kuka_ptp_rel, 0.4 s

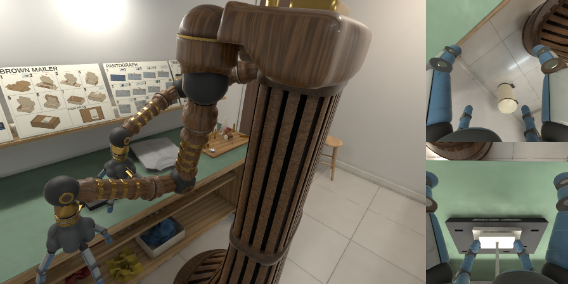R joints -6 70 -108 84 64 -73 63, 521 231 57, 12 -1 -99, 80 59 9, 194, tips 0 -141 158, 140 0 161, 2 73 179, -73 -2 179. L joints -46 21 114 123 -21 -113 12, 306 550 67, 0 0 -100, 0 -100 0, 195, tips 0 110 179, 110 0 179, 0 -110 179, -110 0 179. Torso joints 471. Base. Camera -283 774 791, 47 -76 -45, -82 -56 10

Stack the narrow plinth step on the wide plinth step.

R: PTP_REL {A1 -0.11, A2 0.12, A3 -0.22, A4 -0.15, A5 0.17, A6 0.25, A7 0.03}
R: GRIP(192.8)
R: SET_middle({middle_x 1.7, middle_y 7.0, middle_z 0.1})
R: SET_ring({ring_x -7.4, ring_y -1.1, ring_z 0.1})
L: PTP_REL {A1 0.12, A2 -0.09, A3 -0.24, A4 0.14, A5 0.01, A6 -0.26, A7 0.05}
SET_torso({t1 -1.6})
